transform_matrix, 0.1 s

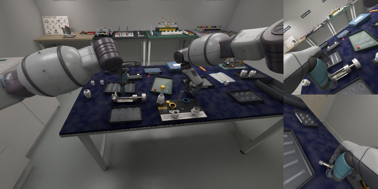R 836 -352 26, 0 0 -100, -83 -55 0, 11, tips 22 35 153, 24 79 155, 9 54 91. L 753 87 143, 1 0 -100, -100 -5 -1, 60, tips 21 -18 154, 30 -98 154, 5 -98 155. Base. Head -1 40. Camera 256 -2 504, 76 -2 -65, -2 -100 0
right matrix: 0.553 -0.833 -0.003 0.836 -0.833 -0.553 0.002 -0.352 -0.003 0.002 -1.000 0.026; gripper: 0.011; thumb: 0.022 0.035 0.153; index: 0.024 0.079 0.155; middle: 0.009 0.054 0.091
left matrix: 0.046 -0.999 0.015 0.753 -0.999 -0.046 0.002 0.087 -0.002 -0.015 -1.000 0.143; gripper: 0.060; thumb: 0.021 -0.018 0.154; index: 0.030 -0.098 0.154; middle: 0.005 -0.098 0.155
base: 0.000 0.000 0.000
head: -0.023 0.703

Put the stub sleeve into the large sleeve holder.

right matrix: 0.553 -0.833 -0.003 0.836 -0.833 -0.553 0.001 -0.352 -0.003 0.001 -1.000 0.033; gripper: 0.000; thumb: 0.023 0.058 0.146; index: 0.027 0.057 0.148; middle: 0.009 0.054 0.087
left matrix: 0.046 -0.999 0.015 0.753 -0.999 -0.046 0.002 0.088 -0.002 -0.015 -1.000 0.143; thumb: 0.022 -0.017 0.153; middle: 0.006 -0.099 0.154
head: -0.026 0.704
